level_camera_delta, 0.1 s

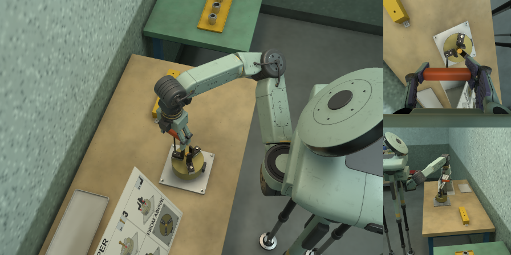R -40 1135 689, 2 100 2, 80 0 -60, 78. Base. Camera 1351, 1 84 54, 100 -1 0

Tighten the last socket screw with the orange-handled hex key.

R500494500500490501490 B500500500
